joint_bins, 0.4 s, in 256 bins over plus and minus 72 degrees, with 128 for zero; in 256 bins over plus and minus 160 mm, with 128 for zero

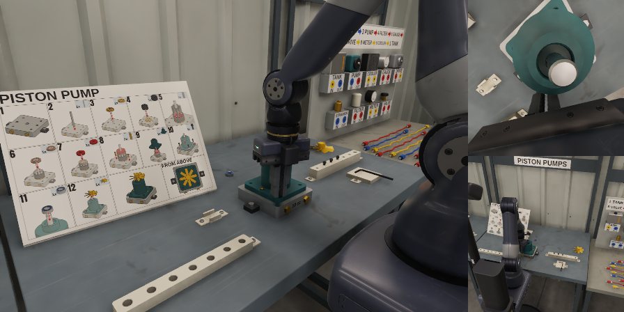R joints -10 24 118 0 38 -150, 358 52 56, 0 0 -100, -35 -94 0, 8. Torso joints 524. Base. Camera -19 519 352, 70 -62 -34, -66 -75 1

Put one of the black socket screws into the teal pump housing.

127 129 127 128 128 208 1 128 128 128 128
